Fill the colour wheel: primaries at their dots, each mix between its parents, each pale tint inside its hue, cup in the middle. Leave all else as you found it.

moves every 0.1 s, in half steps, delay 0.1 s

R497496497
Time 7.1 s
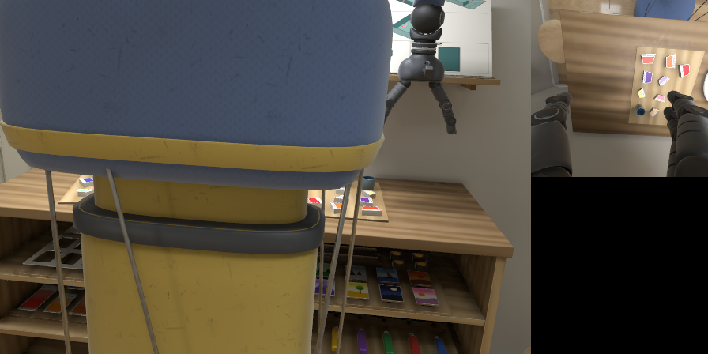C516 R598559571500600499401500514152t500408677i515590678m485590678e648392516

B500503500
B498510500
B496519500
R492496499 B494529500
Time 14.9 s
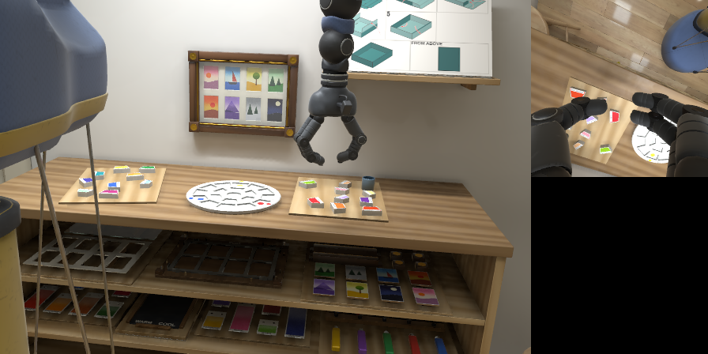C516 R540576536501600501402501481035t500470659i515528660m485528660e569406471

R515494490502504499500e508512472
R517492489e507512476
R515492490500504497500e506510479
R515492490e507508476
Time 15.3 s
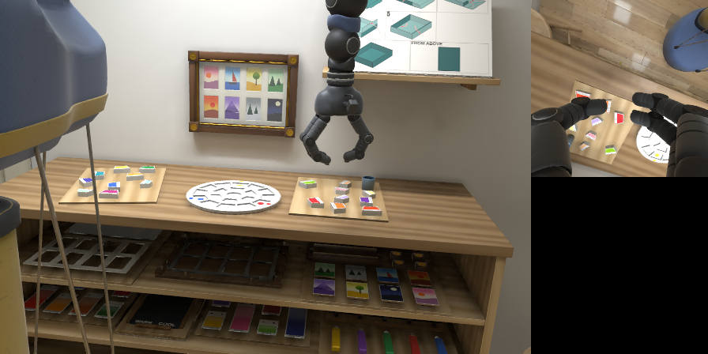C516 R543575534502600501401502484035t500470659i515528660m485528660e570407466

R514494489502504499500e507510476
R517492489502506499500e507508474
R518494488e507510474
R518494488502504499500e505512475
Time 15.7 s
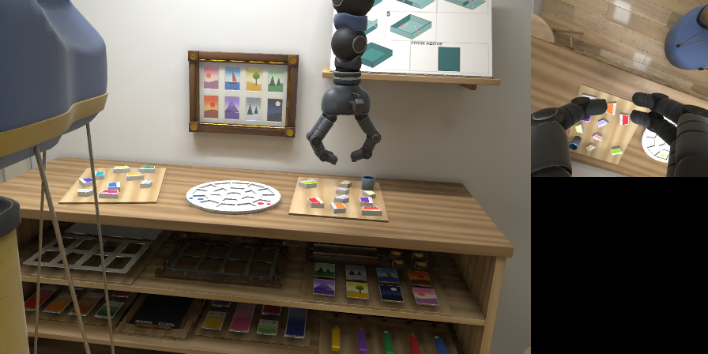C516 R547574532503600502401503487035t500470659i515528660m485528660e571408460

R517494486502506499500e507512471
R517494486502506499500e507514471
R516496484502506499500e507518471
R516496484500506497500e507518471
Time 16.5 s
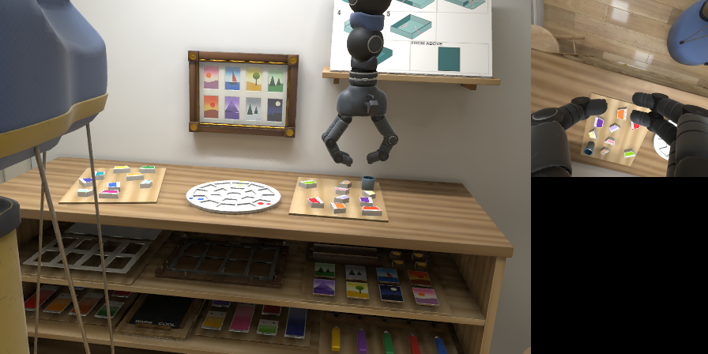C516 R555574527503600503400504495035t500470659i515528660m485528660e573412448

R513502484500504500500e507522471
R510502487501506502500e507526468
R509502485501506502500e506526469
R509502485502506499500e506524472
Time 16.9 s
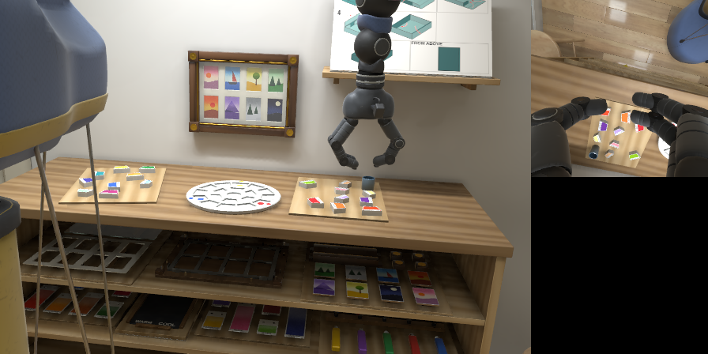C516 R558575524503600504400503499035t500470659i515528660m485528660e574415441

R507506486500506500500e508532472
R504508489501504502500e508532472
R504508489501504502500e507532474
R503508487501504502500e505532475
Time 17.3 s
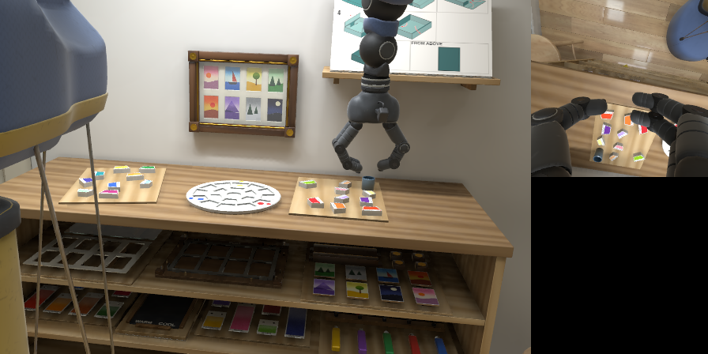C516 R559577522502600505400502502035t500470659i515528660m485528660e575420436

R501510489500504503500e507534476
R500510490500504503500e506534479
R496512493e506534482
R495512494501504502500e504534483
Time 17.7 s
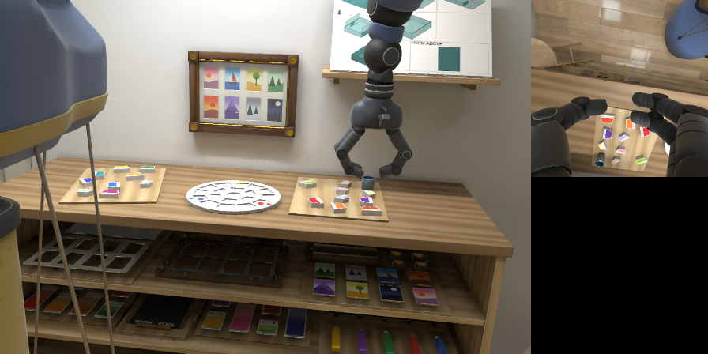C516 R560580520500600505400500505035t500470659i515528660m485528660e576426431

R493512495e506538482
R492512496500502503500e506538485
R492514499500502503500e506538492
R492514499500502503500e505536491
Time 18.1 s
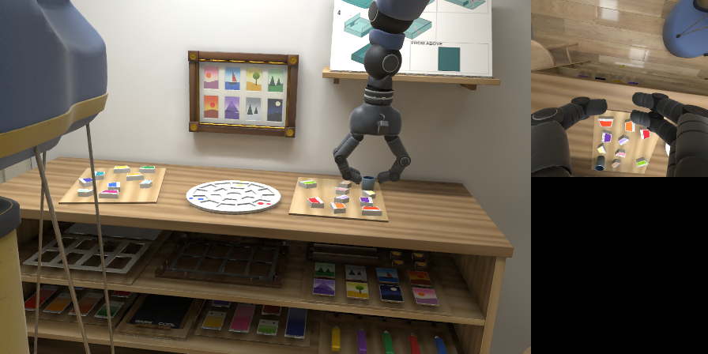C516 R559583520498600505400498507035t500470659i515528660m485528660e577433428

R488512502500502503500e505536491
R487514503500500503500e505538493
R487514506500500503500e505536496
R484514506500500503500e504536499
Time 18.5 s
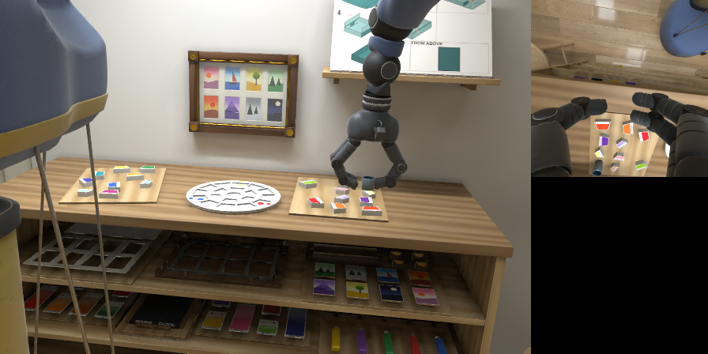C516 R557587520496600505400495507035t500470659i515528660m485528660e578441427

R484514506500500503500e504534502
R485512510e504534502
R482514510500498503500e504536505
R482512512501498504500e504530505
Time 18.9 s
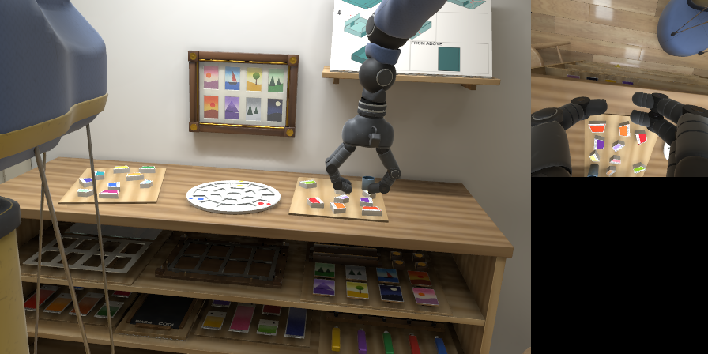C516 R554590522494600505400493507035t500470659i515528660m485528660e579448427

R480510514500498503500e503532510
R481510515500498503500e505532512
R481510515500496503500e503530513
R483506517e504524515
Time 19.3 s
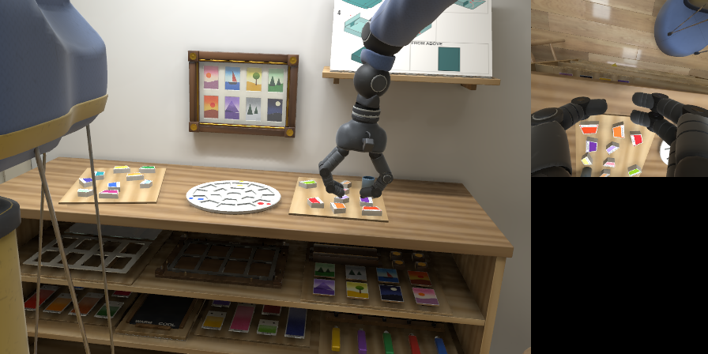C516 R550593526491599505401491505035t500470659i515528660m485528660e579454429

R480508514500496500500e504526517
R481506518500496500500e501522517
R481506518500496503500e501522520
R481506518498496501500
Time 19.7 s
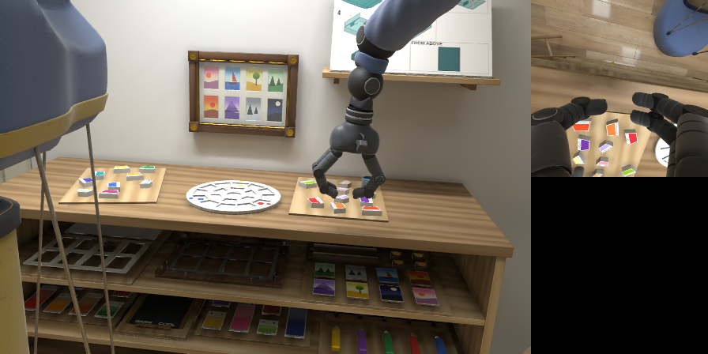C516 R547595530490599504401490502035t500470659i515528660m485528660e580458433

R482502520500496500500
R484502521500496500500
R485500520500494500500
R484500521500494500500
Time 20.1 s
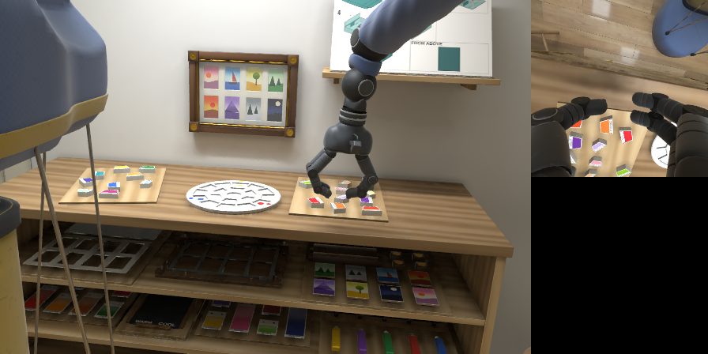C516 R544596534489599504401489499035t500470659i515528660m485528660e580463437

R485498523500494500500
R487498521e503512526
R485496520499496498500e503504529
R487496521500494497500e503502532
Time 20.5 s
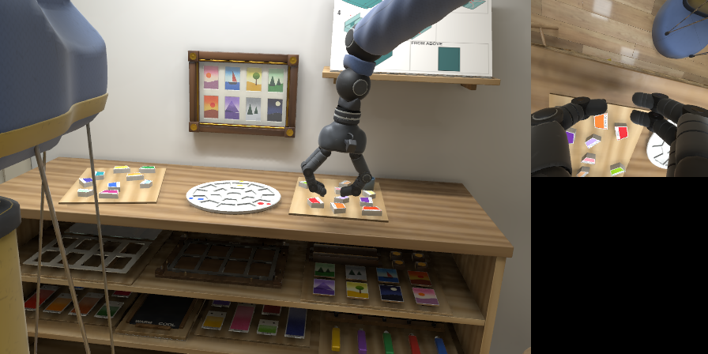C516 R541596538489599503401489496035t500470659i515528660m485528660e580465442

R486496524499494498500e502506534
R488494526499492498500e501506533
R489490527500492497500e501502533
R491490523500494497500e500500528
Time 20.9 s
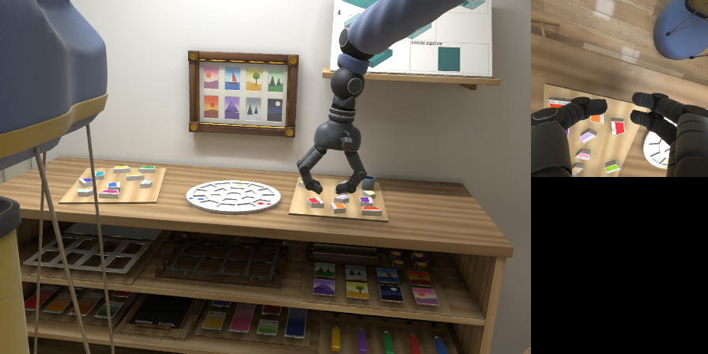C516 R539596543490600502401491491035t500470659i515528660m485528660e580466448

R493492516499496498500
R493490516499496498500
R493490516500496497500
R494490518500496497500e501494523
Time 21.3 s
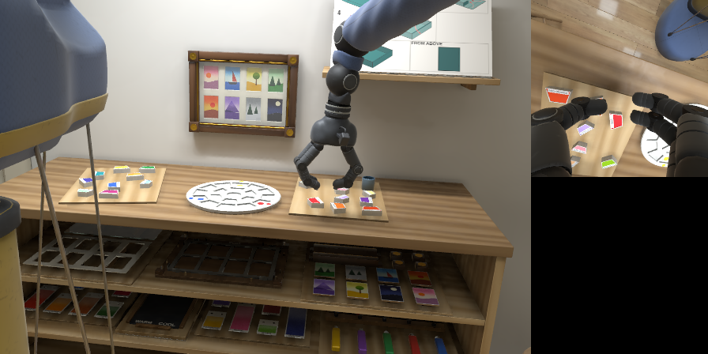C516 R538595547492600502401492488035t500470659i515528660m485528660e580467452

R496490517499496496500
R497488518499496496500
R496490514500494497500
R497490513500496497500e500494516
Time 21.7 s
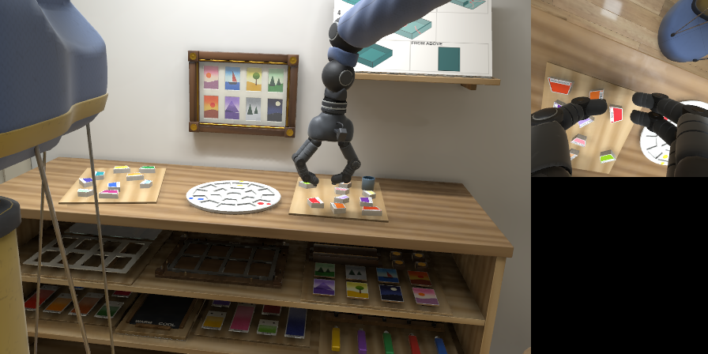C516 R538593551494600501401494484035t500470659i515528660m485528660e580466457

R497488513500496497500e498494523
R496486514500496497500e498494523
R497490513500496497500e498496520
R499490511499498496500e500494516
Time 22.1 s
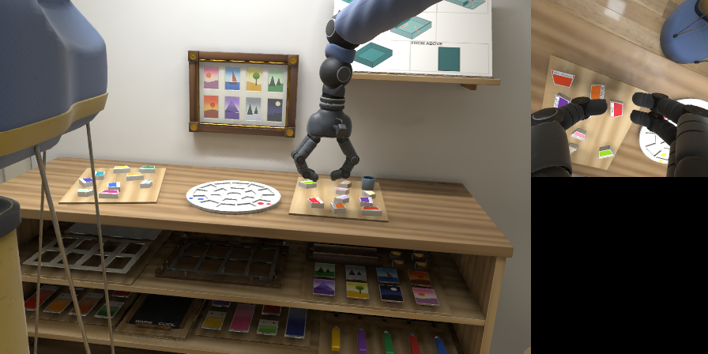C516 R538592554496600501402496482035t500470659i515528660m485528660e580464461

R500488510500498497500e499496514
R501488507499498498500e499496511
R501490507499498498500e499496514
R498490507500498497500e499494514
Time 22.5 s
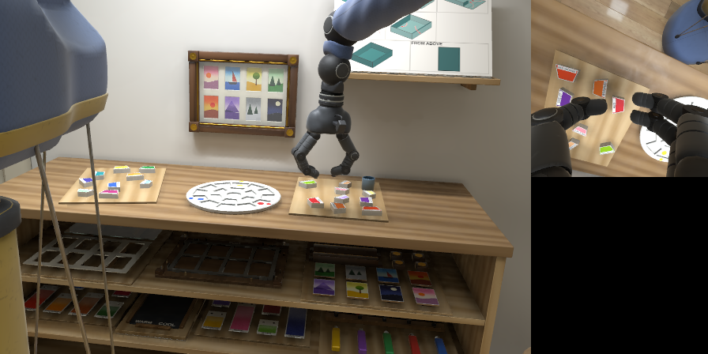C516 R539590556497600500402497480035t500470659i515528660m485528660e580463463

R498490507500496497500
R499490506
R499492506500498497500
R501492504
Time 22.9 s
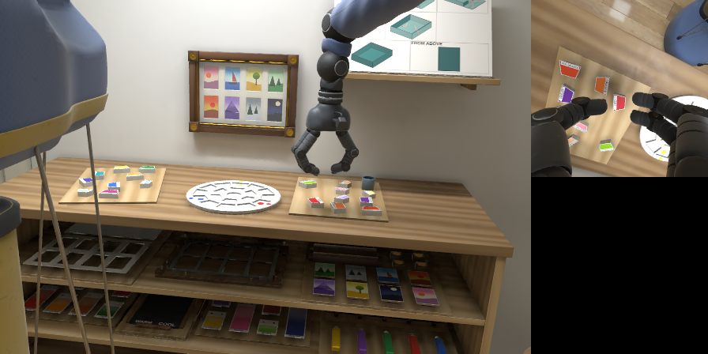C516 R539589557499600500402499478035t500470659i515528660m485528660e579462465

R500492503
R498494501499500498500
R498494501
R498494501
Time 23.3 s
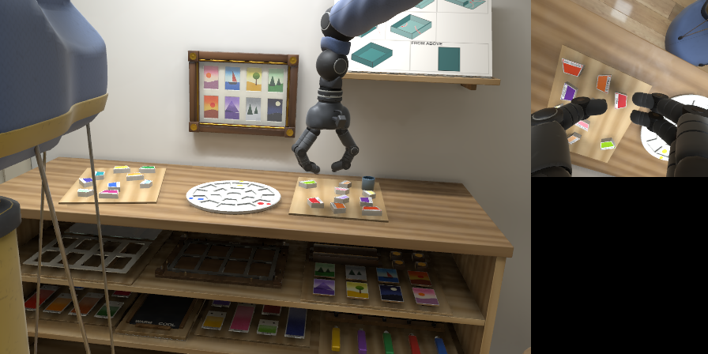C516 R539588558499600500402499478035t500470659i515528660m485528660e579462466

hold
hold
hold
R495496507502498499500e499494511
R490498516
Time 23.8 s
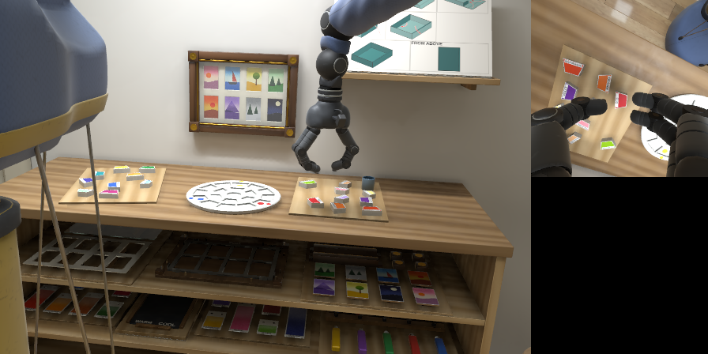C516 R539588559500600500403500478035t500470659i515528660m485528660e579461467

R484504534
R479520543
R482558535
R491590518
